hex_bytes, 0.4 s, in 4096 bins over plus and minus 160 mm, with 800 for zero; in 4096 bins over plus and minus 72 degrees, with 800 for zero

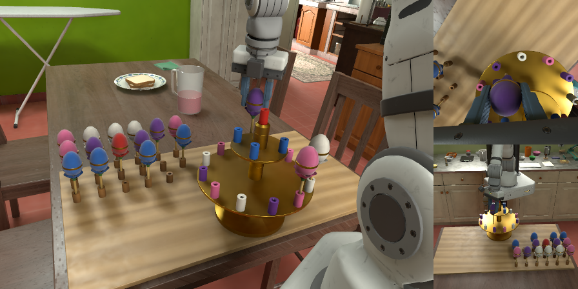R 107 275 695, 3 99 10, 93 0 -36, 39. Base. Camera 535, 3 49 87, 100 -7 0

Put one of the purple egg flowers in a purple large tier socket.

7B2C557BF800800800AFC800800800
